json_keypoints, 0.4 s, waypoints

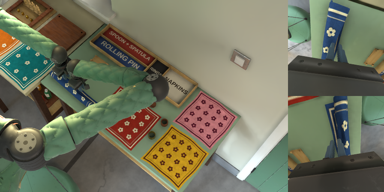R 585 -101 63, 0 0 -100, -96 26 0, 11. L 616 16 62, 0 0 -100, 96 -26 0, 11. Base. Camera -161 -813 1809, 43 19 -88, 42 -91 0
{"right": {"points": [584.8, -100.6, 182.9, 599.8, -104.7, 62.9, 570.3, -96.7, 62.8]}, "left": {"points": [615.7, 16.2, 182.1, 630.9, 12.0, 62.2, 601.0, 20.1, 62.1]}, "base": [0.0, 0.0, 0.000]}

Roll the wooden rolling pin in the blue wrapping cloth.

{"right": {"points": [571.4, -96.2, 174.0, 586.2, -100.3, 54.1, 556.7, -92.3, 54.0]}, "left": {"points": [602.9, 20.5, 173.8, 617.9, 16.4, 53.9, 588.0, 24.5, 53.8]}}
